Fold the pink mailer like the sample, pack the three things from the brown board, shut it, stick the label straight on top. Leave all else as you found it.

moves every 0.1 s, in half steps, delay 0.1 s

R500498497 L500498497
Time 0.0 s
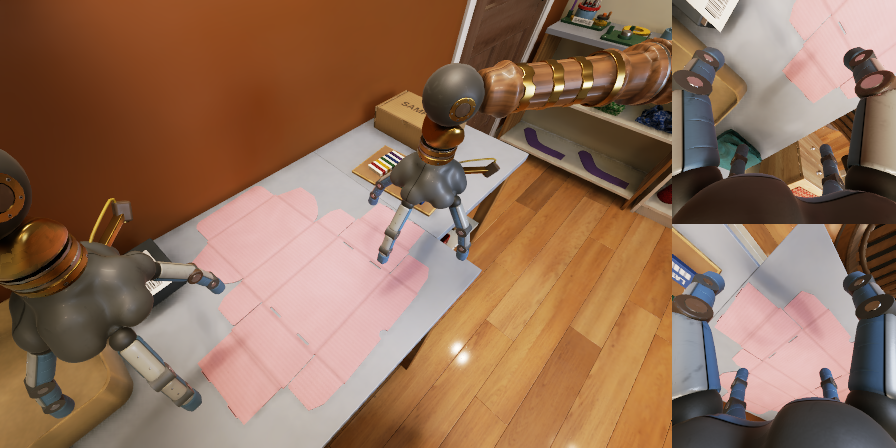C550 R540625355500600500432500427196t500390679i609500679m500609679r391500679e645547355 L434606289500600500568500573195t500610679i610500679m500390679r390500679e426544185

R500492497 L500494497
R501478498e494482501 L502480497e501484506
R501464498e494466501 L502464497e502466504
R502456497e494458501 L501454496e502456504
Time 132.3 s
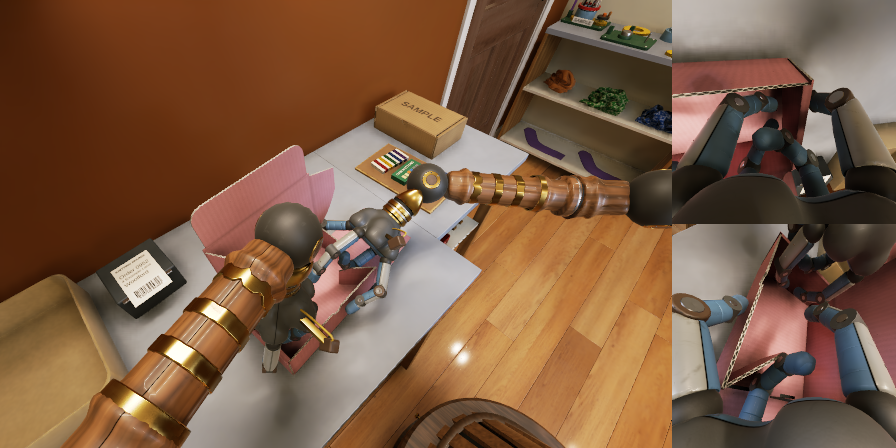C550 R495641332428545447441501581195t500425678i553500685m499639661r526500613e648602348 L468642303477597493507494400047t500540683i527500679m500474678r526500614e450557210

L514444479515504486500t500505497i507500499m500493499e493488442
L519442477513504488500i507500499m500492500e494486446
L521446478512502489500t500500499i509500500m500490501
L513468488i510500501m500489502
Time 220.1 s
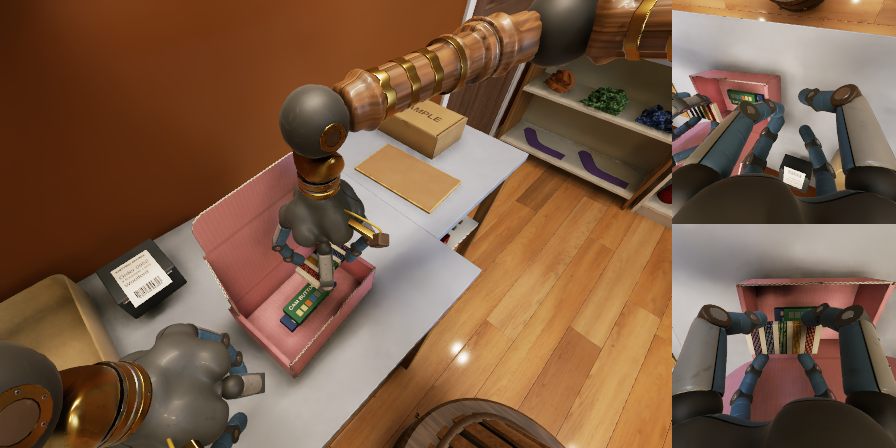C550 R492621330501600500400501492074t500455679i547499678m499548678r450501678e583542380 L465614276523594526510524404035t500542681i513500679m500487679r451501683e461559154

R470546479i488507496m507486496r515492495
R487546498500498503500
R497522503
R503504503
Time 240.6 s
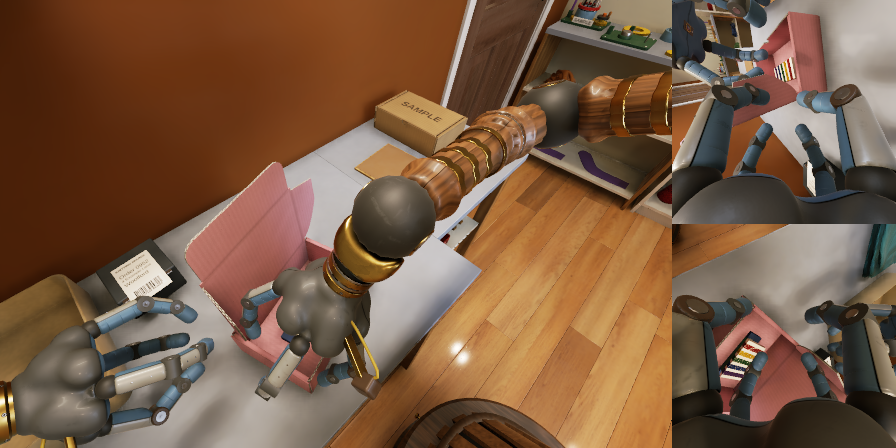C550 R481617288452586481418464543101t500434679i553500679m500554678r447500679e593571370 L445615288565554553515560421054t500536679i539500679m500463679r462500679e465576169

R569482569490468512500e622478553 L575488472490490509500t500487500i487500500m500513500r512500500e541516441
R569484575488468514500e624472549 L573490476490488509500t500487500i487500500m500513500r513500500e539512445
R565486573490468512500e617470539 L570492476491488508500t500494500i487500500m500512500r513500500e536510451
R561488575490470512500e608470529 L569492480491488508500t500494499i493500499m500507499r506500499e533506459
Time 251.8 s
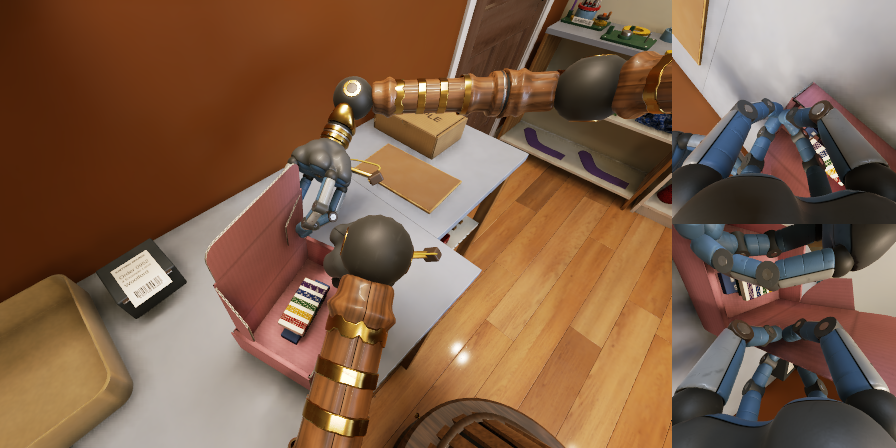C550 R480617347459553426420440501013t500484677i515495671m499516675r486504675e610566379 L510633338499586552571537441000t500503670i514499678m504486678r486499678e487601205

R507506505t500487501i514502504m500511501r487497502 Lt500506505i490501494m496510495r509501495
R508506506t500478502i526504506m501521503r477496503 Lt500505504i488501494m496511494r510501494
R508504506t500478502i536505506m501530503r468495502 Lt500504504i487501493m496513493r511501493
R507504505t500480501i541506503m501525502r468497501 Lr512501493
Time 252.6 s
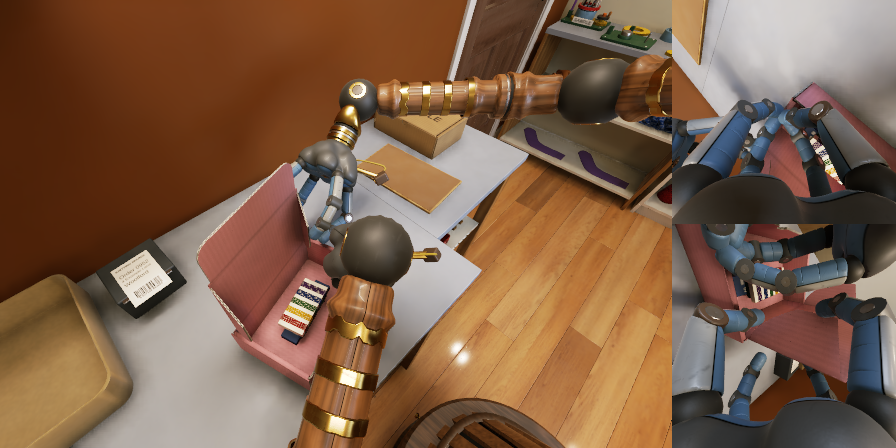C550 R483619349459553426420440501087t500447679i574502677m500554679r444499678e612567379 L509633338499586552571537441000t500502670i513499678m504486678r487499677e487601205

R507504507i486498503
R507504507i481498503e501496504 Li489501494m496511494r509501495
R507504507i482498502
R508502509i488499501
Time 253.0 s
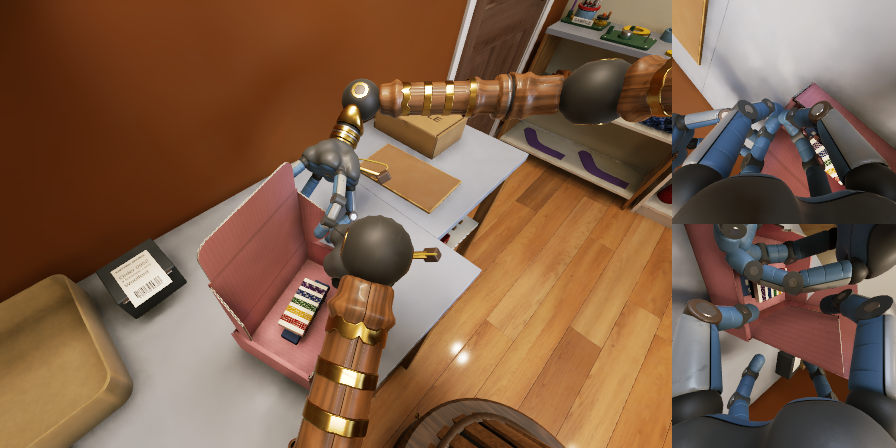C550 R484620351459553426420440501099t500441679i572501678m500559679r440500679e613567380 L510633338499586552571537441000t500502670i513499678m504486678r487499677e487602205

R508504509i491499500 Lt500506505m496511495
R507506510i493500500
R505504512i494500500
R507502513
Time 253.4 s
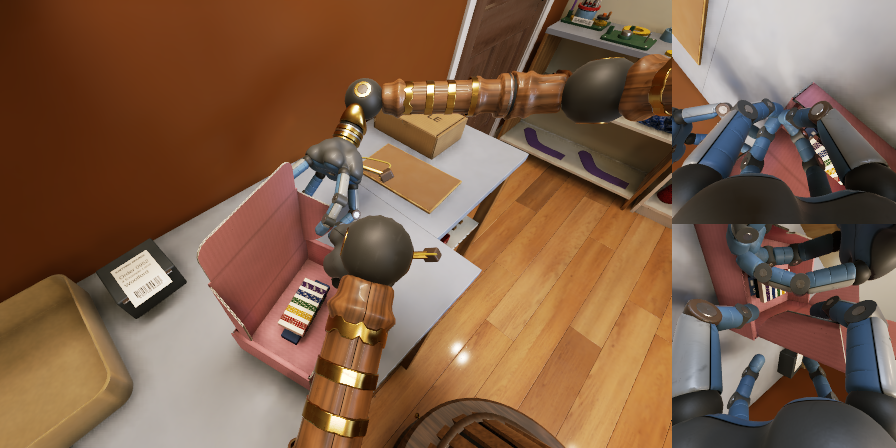C550 R486621353459553426420440501100t500441679i560500679m500559679r440500679e614568380 L510633338499586552571537441000t500502670i513499678m504486678r487498677e487602205

R509504513
R509504513 Li490501495
R509504516i501500500 Lm496510495r508502496
R509504519i503500500 Lt500507505
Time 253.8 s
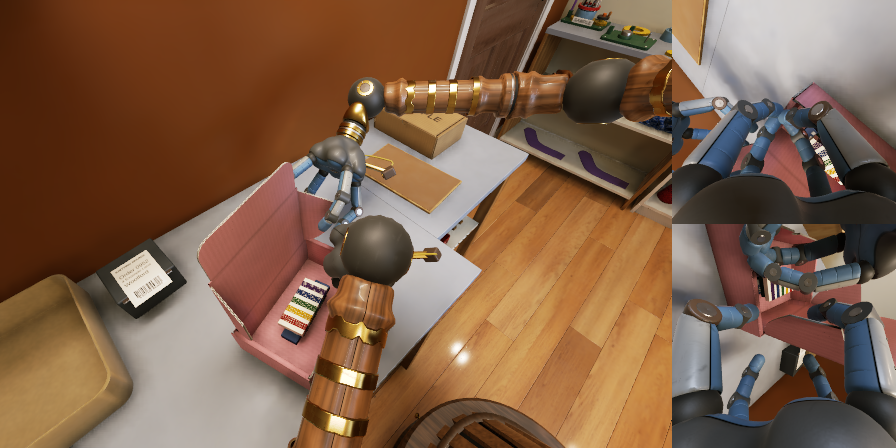C550 R488621356459553426420440501100t500441679i557500679m500559679r440500679e615568380 L510633338499586552571537441000t500502670i513499678m504486678r487498677e487602205

R508502517 Li491501495
R505500512 Lm496509496r508501496
R501500507 Lr507501496
R500500503e494492503
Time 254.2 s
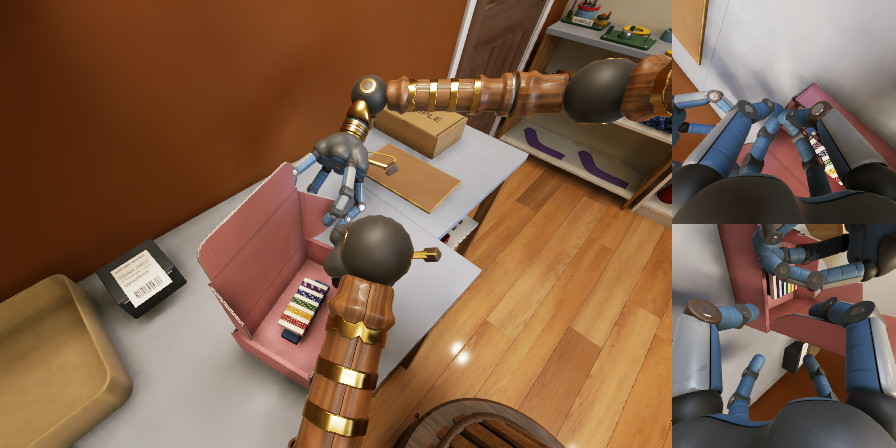C550 R489622360459553426420440501100t500441679i559500679m500559679r440500679e616568380 L510633338499586552571537441000t500502670i513499678m504486678r487499678e487602205

hold
hold
hold
hold
hold
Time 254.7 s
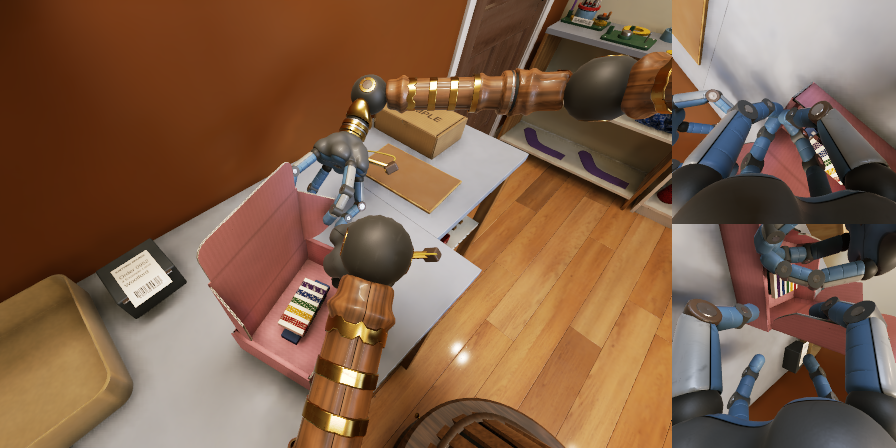C550 R489622360459553426420440501100t500441679i560500679m500559679r440500679e616567380 L510633338499586552571537441000t500502670i513499678m504486678r487499678e487602205

R499502499
hold
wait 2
R513500499
R523500501
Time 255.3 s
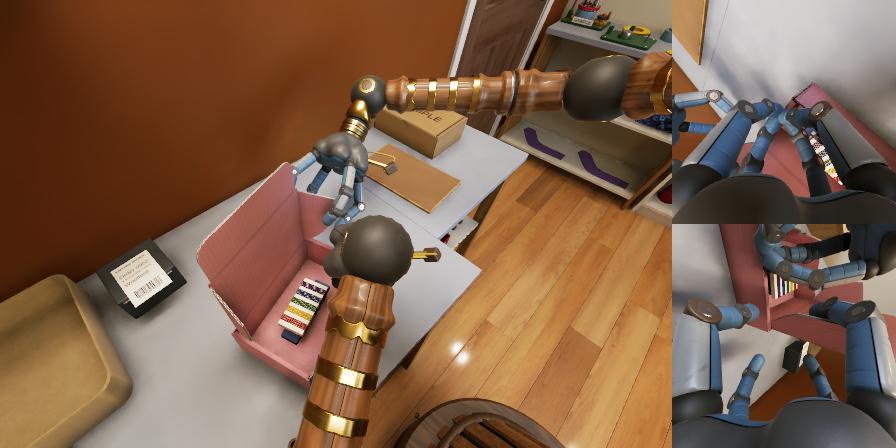C550 R489622360459553426420440501100t500441679i560500679m500559679r440500679e615567380 L510633338499586552571537441000t500502670i513499678m504486678r487499678e487602205

R531500507
R533500516
R529500522 L501516501
R520500528e503492506 L501506501
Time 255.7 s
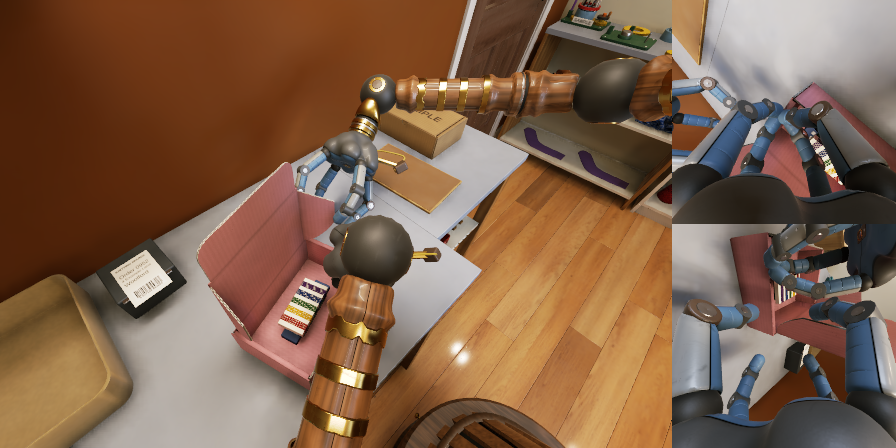C550 R495623362459553426420440501100t500441679i560500679m500559679r440500679e621568381 L510633338499586552571537441000t500502670i513499678m504486678r487499678e487602205

R507500531e487486507 L503492503
R497498532 L501476501
R483496523500498500500 L501464499t500506504i493500496m498507497r506500497e482484516
R473496514 L504460496t500510507i501500501m499496502r499500501
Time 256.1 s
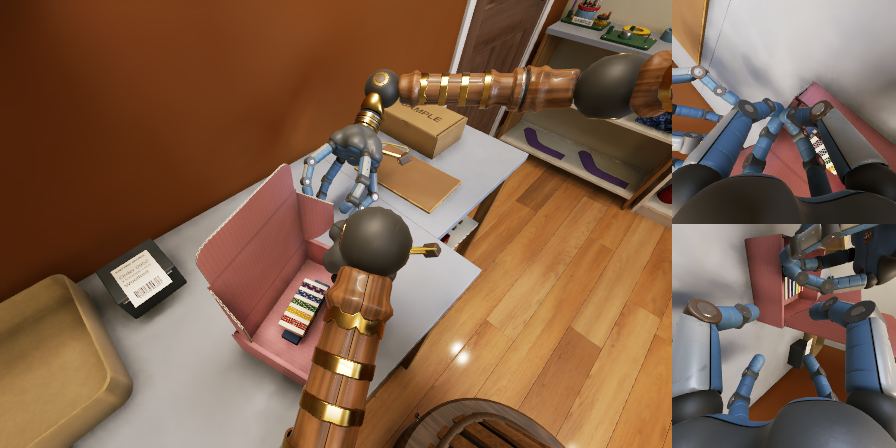C550 R497623369459553426420440501100t500441679i560500679m500559679r440500679e621566382 L509631339499587550572535440000t500505672i513500678m501489677r486500678e486601207

R458498511 L513462488
R449500509 L522466485
R464500503 L517480489
hold
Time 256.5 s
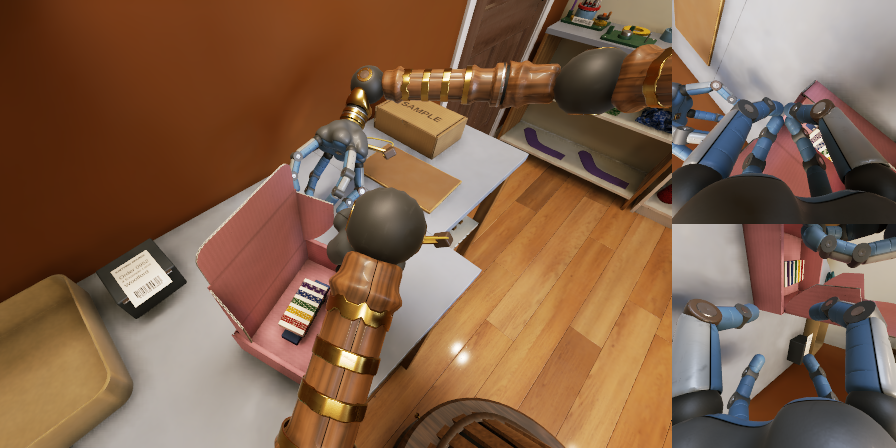C550 R488623373460552425420440500100t500441679i560500679m500559679r440500679e609564381 L512623337499587550572535440008t500514679i515500679m500486679r485500679e484599209

hold
R503498497
hold
hold
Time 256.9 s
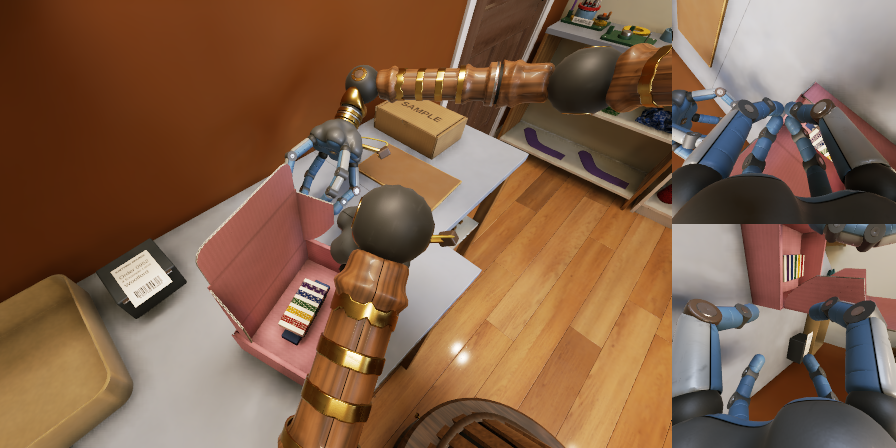C550 R487623373460553425420440500100t500441679i560500679m500559679r440500679e607563380 L513622337499587550572535440010t500514679i515500679m500485679r485500679e484599209

Rt500506500i494500500m500495500r506500500 L517478468t500505500i505500500m500495500r495500500
Rt500511500i489500500m500489500r511500500 L531458439503502500500t500511500i511500500m500489500r490500500e496502466
R505496493t500512500i488500500m500488500r512500500 L514462430507510499500t500516500i516500500m500485500r484500500e466478433
R506494492t500503499i495500499m500496499r505500499 L490474430511520498500t500518500i519500500m500482500r482500500e435448405
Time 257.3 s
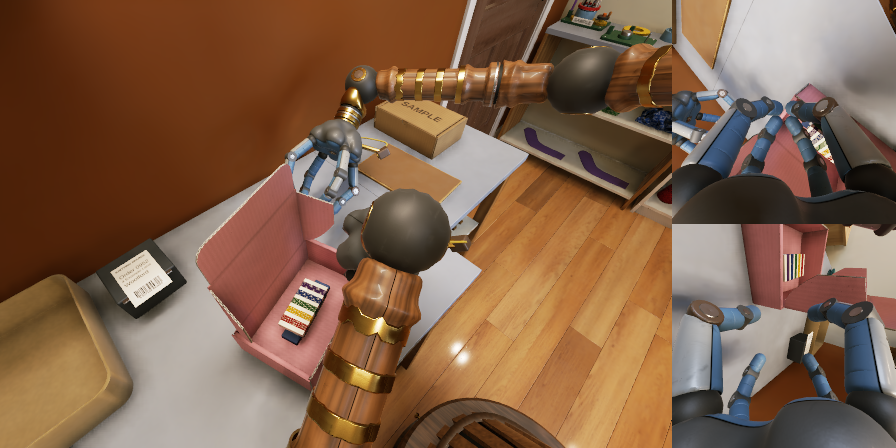C550 R487623373460553425420440501090t500446679i555500679m500556679r445500679e607563381 L516618331500586551571536440018t500519679i518500679m500482679r482500678e484599205

R503494492t500501500i499500500m500499500r501500500 L473482427513528496500t500518500i519500500m500481500r481500500e421422382
R503496492t500503500i497500500m500497500r503500500 L466486422513532493500t500516499i517500500m500482500r483500500e433416368
R506496492t500512497i484500496m500484496r515500496 L465486421513532493500t500510499e462426367
R507494490t500501500i499500500m500500501r501500500 L466486422514530495500t500505500e486438369
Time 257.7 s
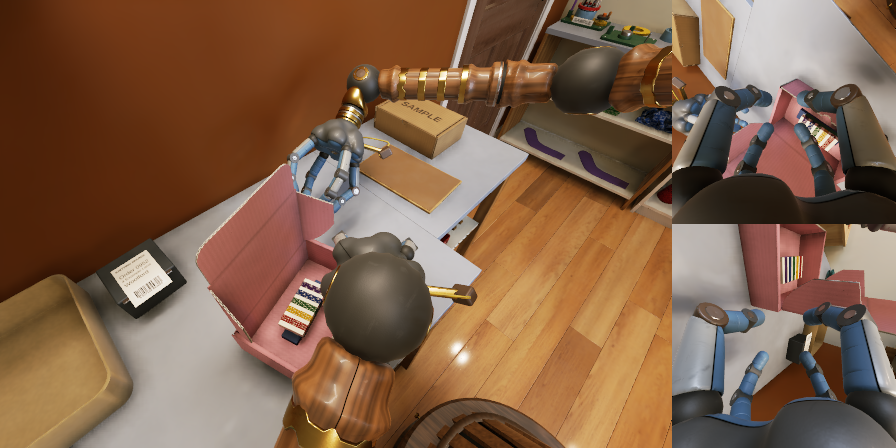C550 R488622372460553425420440501079t500451679i549500679m500550678r451500679e609564381 L512613316511581558560541431061t500541679i539500679m500461679r461500678e470585181

R506492492t500501500i499500500m500499500r501500500 L462488423514528495500
R507494493t500496502i505500502m500505502r495500502 L456492426514526495500
R506496495i502500501 L449498430514520495500
L443502430514516495500
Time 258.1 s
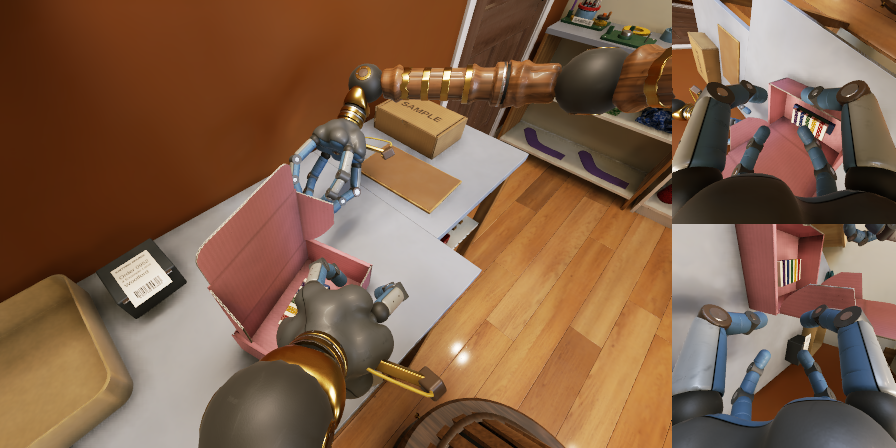C550 R489621370460553425420440500071t500455679i545500678m500545678r455500678e612564381 L503610298528572563545549425072t500546679i545500679m500454679r455500678e471570147

R501498499 L439508431513512493500e520446416
L433512434513508493500e523454430
L429518435513506493500
L426520437512502495500
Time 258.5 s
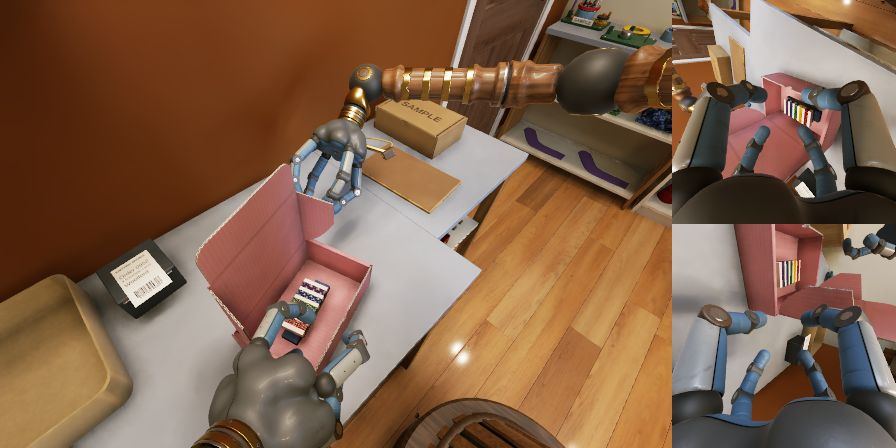C550 R489621370460553425420440500072t500454679i546500679m500546679r454500679e612564381 L491612285535565567542554427072t500546679i545500679m500454679r455500678e476562133

L428520439510502493500
L426520443510502493500
L425518460510500496500
L427518483507500496500
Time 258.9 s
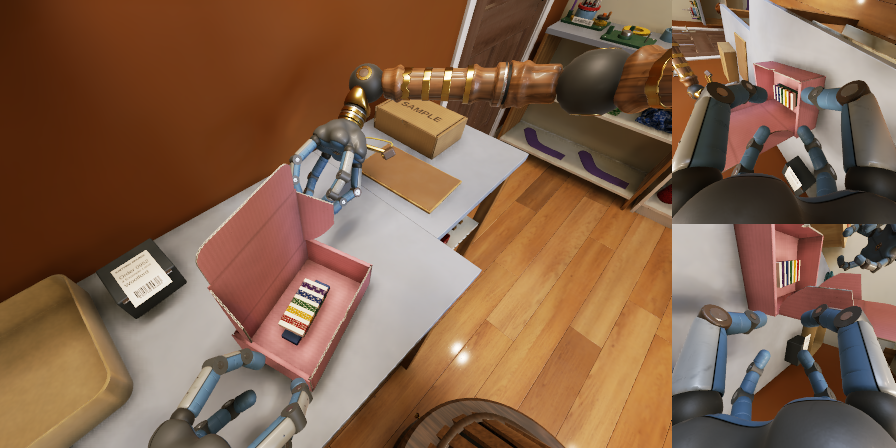C550 R489620370460553425420440500072t500454679i546500679m500546679r454500679e612564381 L474616271539557572543558431072t500546679i545500679m500454679r455500678e487565124

L426516514504500499500e468514543
L427512542e448508559
R501500499 L435510557500500500500e442506567
R502498496 L448508564e452516572
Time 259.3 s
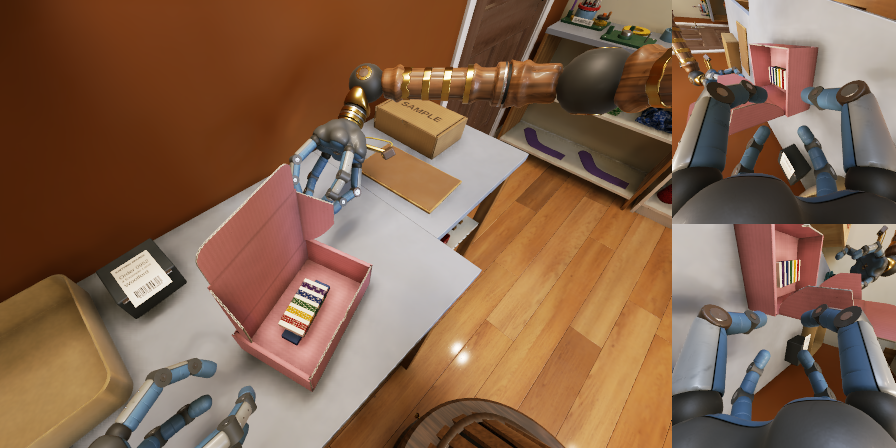C550 R489620370460553425420440500072t500454679i546500679m500546679r454500679e611564381 L457619273540553575544560434072t500546679i545500679m500454679r455500678e483569132

R500496492 L468502565e463520566
R499498490 L486498562e469512555
R500498492 L498498542
L502498517
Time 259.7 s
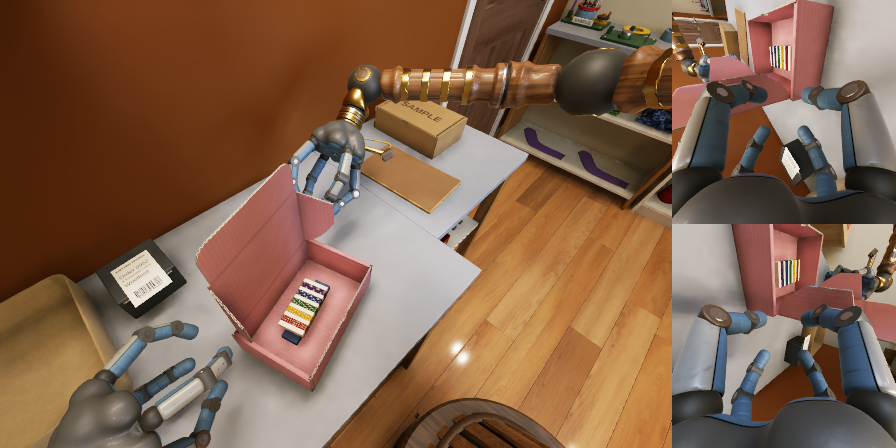C550 R488621368460553425420440500072t500454679i546500679m500546679r454500679e611564381 L448621287541552574545560433072t500546679i545500679m500454679r455500678e474572145

hold
hold
hold
hold
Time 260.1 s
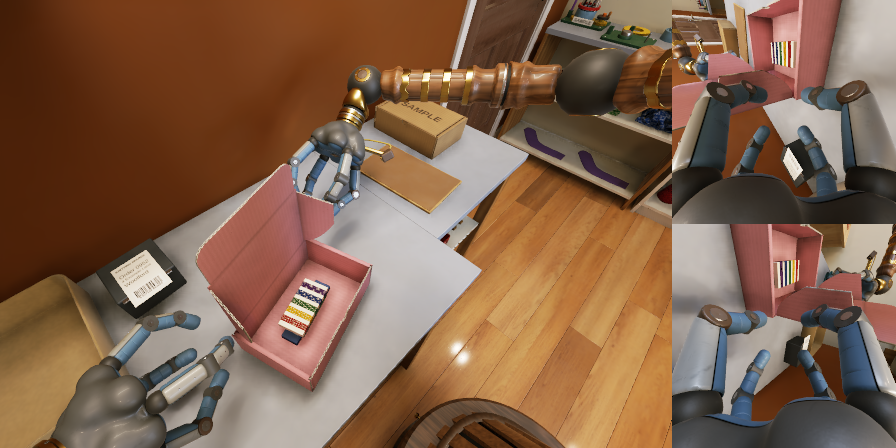C550 R488620368460553425420440500072t500454679i546500679m500546679r454500679e612564381 L448621289540553575545560434072t500546679i545500679m500454679r455500678e473572147

L504498502
R504498502 L506498503
hold
hold
